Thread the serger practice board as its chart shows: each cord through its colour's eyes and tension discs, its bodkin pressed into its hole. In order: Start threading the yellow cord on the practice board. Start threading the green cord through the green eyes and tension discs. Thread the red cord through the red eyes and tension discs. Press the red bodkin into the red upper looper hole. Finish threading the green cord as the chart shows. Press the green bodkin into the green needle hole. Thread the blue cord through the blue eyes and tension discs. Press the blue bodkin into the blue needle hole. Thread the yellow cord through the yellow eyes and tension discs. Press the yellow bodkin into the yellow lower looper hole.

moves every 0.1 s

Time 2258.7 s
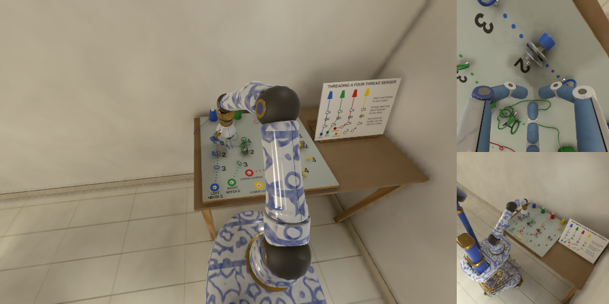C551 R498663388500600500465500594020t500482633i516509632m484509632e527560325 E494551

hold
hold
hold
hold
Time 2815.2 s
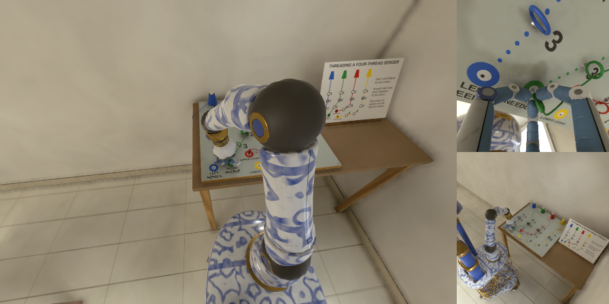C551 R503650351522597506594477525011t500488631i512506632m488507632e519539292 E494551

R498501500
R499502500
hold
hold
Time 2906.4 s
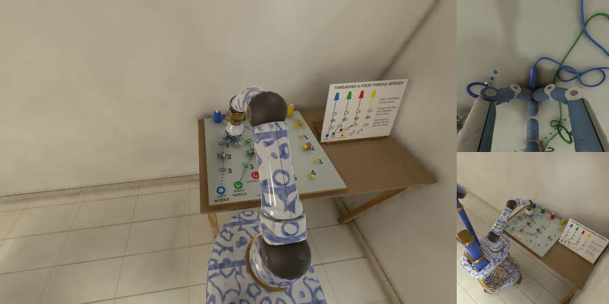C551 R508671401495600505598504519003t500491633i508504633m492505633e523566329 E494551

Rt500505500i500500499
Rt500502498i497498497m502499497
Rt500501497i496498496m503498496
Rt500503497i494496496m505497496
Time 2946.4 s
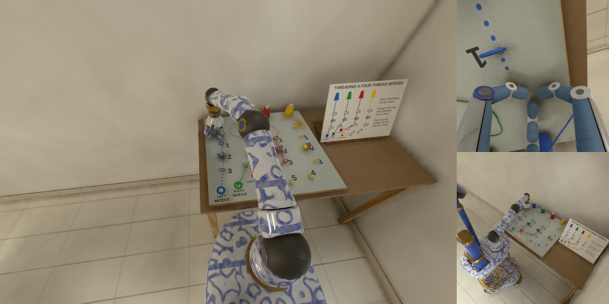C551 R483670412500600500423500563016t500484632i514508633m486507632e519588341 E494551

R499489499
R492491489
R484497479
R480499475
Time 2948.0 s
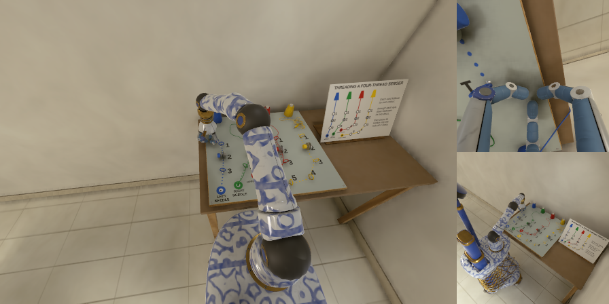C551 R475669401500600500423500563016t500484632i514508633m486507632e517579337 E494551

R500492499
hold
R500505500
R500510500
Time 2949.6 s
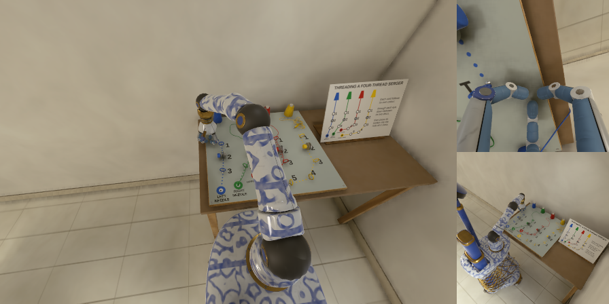C551 R475670400500600500423500563016t500484632i514508633m486507632e517579337 E494551

R500489500
R500491500
R500498500
R500505500
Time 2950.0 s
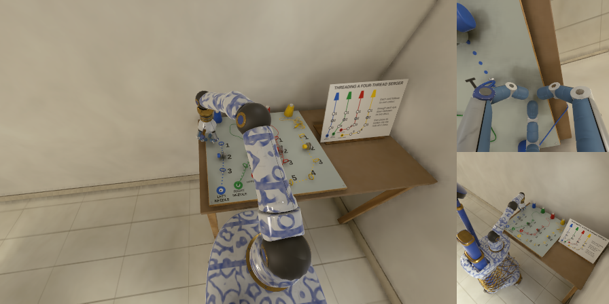C551 R474668400500600500423500563016t500484632i514508633m486507632e517578336 E494551

R500510500
R500507500
hold
hold
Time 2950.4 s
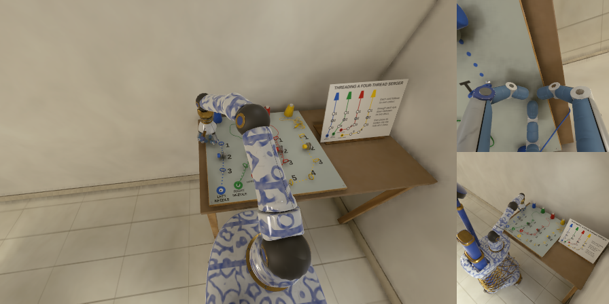C551 R474670400500600500423500563016t500484632i514508633m486507632e517580337 E494551

R500500500
hold
hold
R500499500
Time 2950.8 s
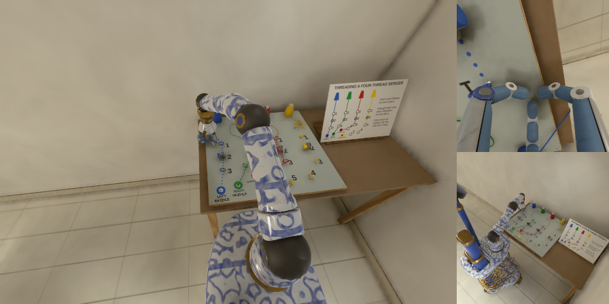C551 R474670401500600500423500563016t500484632i514508633m486507632e517580337 E494551

R500494500
R500490500
R500492500e504499500
R500498500
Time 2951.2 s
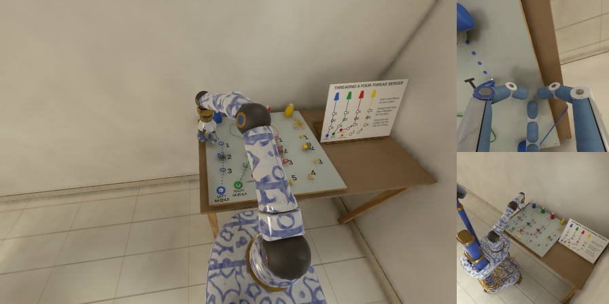C551 R474667401500600500423500563016t500484632i514508633m486507632e517579337 E494551

R501505500
R501509500
R501508500
hold
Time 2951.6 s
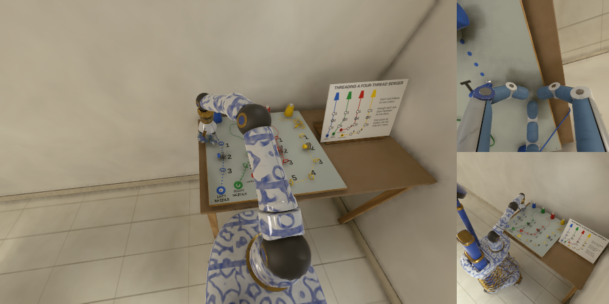C551 R475670401500600500423500563016t500484632i514508633m486507632e518580337 E494551

hold
hold
hold
R500494500
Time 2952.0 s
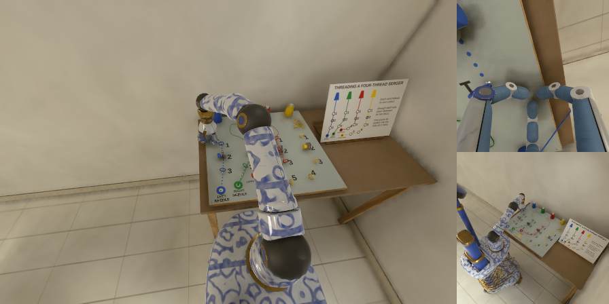C551 R475670401500600500423500563016t500484632i514508633m486507632e518580337 E494551

R500489500
R500491499
R500498500
R500505500
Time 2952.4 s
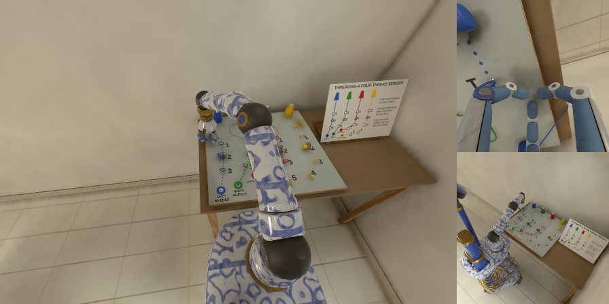C551 R475667400500600500423500563016t500484632i514508633m486507632e518579337 E494551

R500510500
R500507500
hold
R500500500
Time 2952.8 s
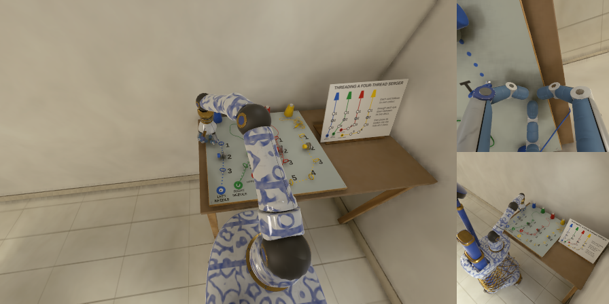C551 R475670400500600500423500563016t500484632i514508633m486507632e517580337 E494551

hold
hold
hold
hold
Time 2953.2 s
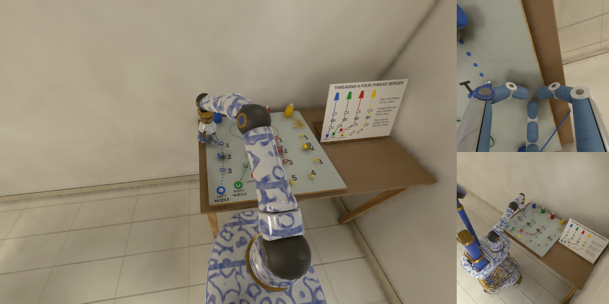C551 R475670401500600500423500563016t500484632i514508633m486507632e517580337 E494551

hold
hold
hold
hold
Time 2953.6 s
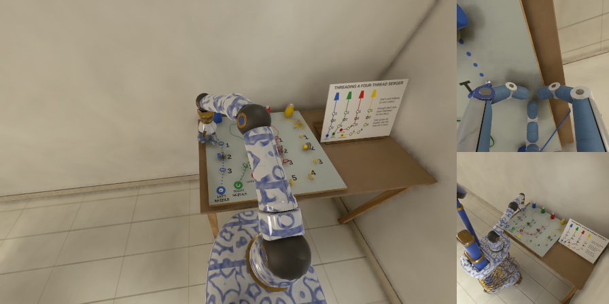C551 R475670401500600500423500563016t500484632i514508633m486507632e517580337 E494551

R500494500
R500489500
R500492499
R500498500
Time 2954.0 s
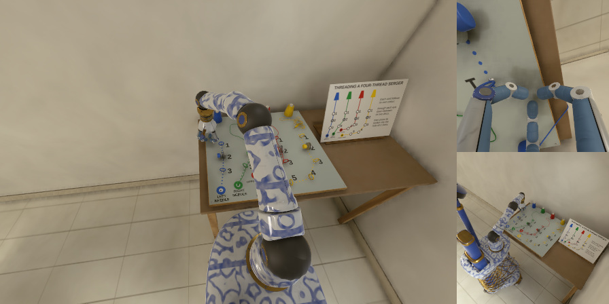C551 R474667400500600500423500563016t500484632i514508633m486507632e518579337 E494551

R500505500
R500510500
R500508500
hold
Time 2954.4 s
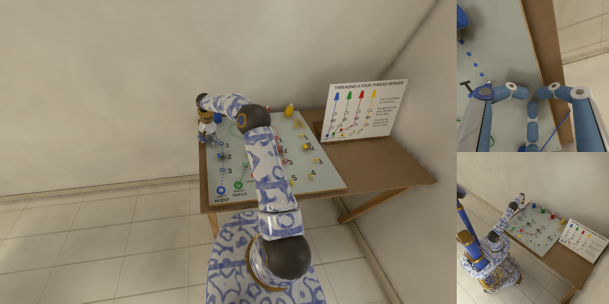C551 R474670400500600500423500563016t500484632i514508633m486507632e517580337 E494551

hold
hold
hold
hold
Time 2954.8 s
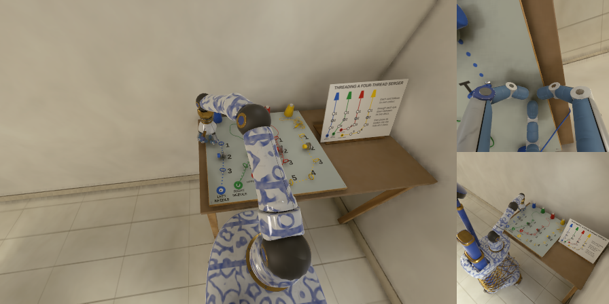C551 R474670400500600500423500563016t500484632i514508633m486507632e517580337 E494551

hold
R500494500
R500489500
R500491500
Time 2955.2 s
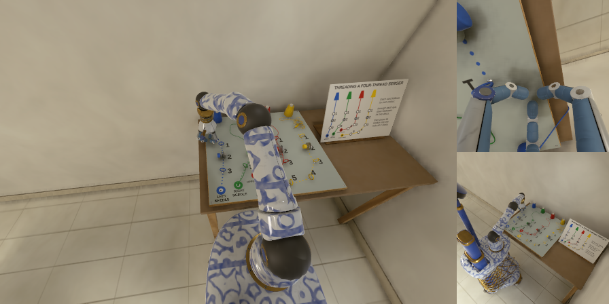C551 R474668401500600500423500563016t500484632i514508633m486507632e517579337 E494551

R500498500
R500505500
R500510500
R500507500
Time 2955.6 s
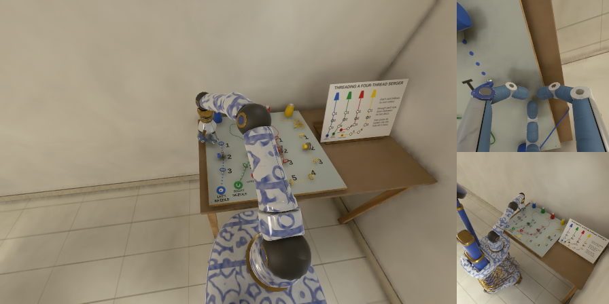C551 R474670401500600500423500563016t500484632i514508633m486507632e517580337 E494551

hold
hold
hold
hold
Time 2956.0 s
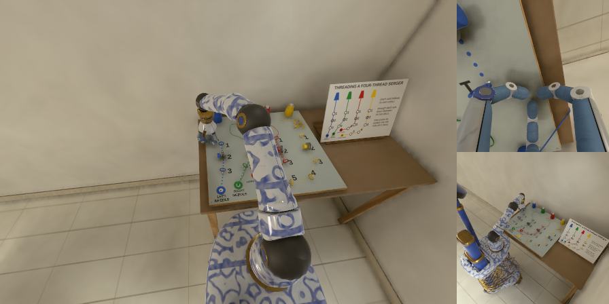C551 R474670401500600500423500563016t500484632i514508633m486507632e517580337 E494551

hold
hold
R500495500
R500490500
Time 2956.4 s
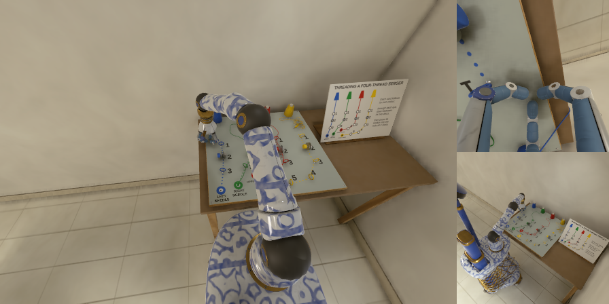C551 R474669401500600500423500563016t500484632i514508633m486507632e517579337 E494551

R501491499
R501498500
R500505500
R499510500
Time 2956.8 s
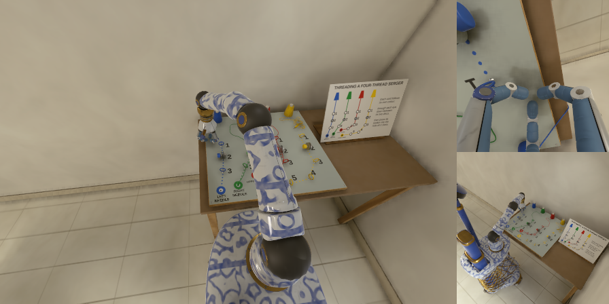C551 R475668400500600500423500563016t500484632i514508633m486507632e517579337 E494551

R500507500
hold
hold
R500500500
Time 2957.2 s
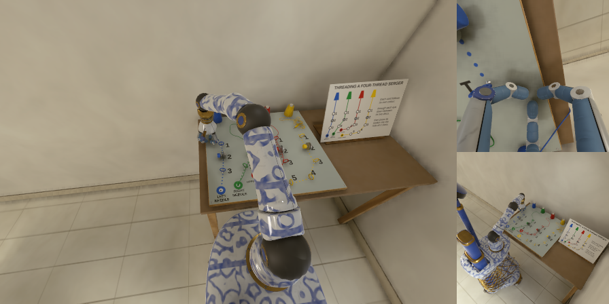C551 R475670401500600500423500563016t500484632i514508633m486507632e517580337 E494551

hold
hold
hold
hold
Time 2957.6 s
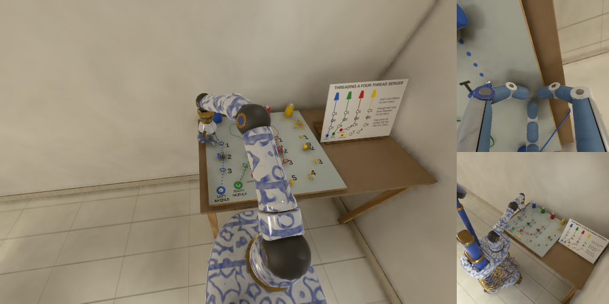C551 R475670401500600500423500563016t500484632i514508633m486507632e517580337 E494551

hold
hold
hold
hold
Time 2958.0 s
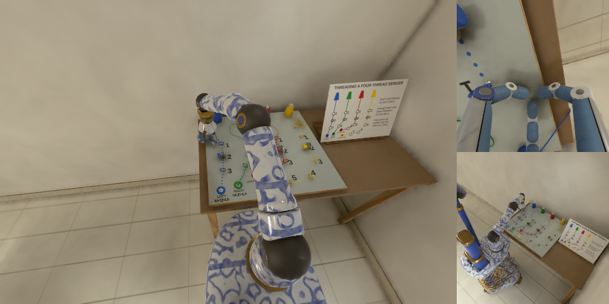C551 R475670401500600500423500563016t500484632i514508633m486507632e517580337 E494551

hold
hold
hold
hold
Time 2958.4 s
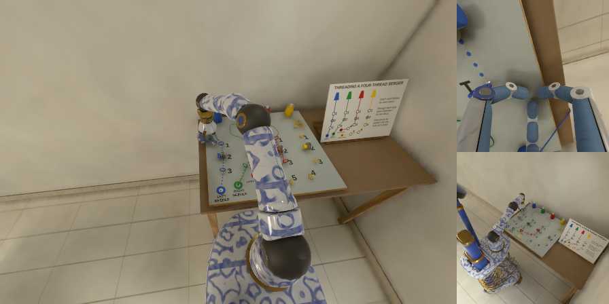C551 R475670401500600500423500563016t500484632i514508633m486507632e517580337 E494551

R500494500
R500489500
R500492499
R500498500
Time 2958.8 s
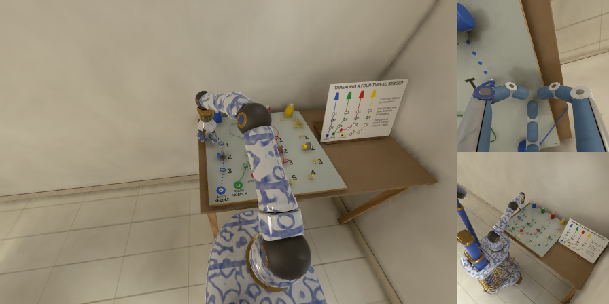C551 R474667400500600500423500563016t500484632i514508633m486507632e517578337 E494551

R500505500
R500510500
R500507500
hold
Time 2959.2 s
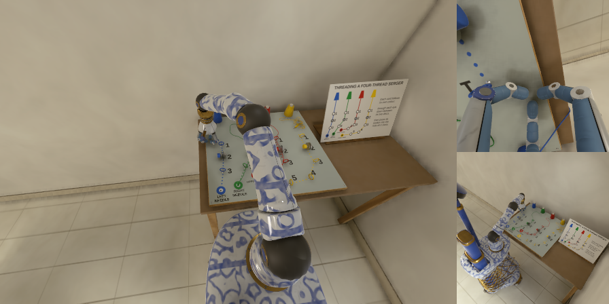C551 R474670400500600500423500563016t500484632i514508633m486507632e517580337 E494551

hold
hold
hold
hold
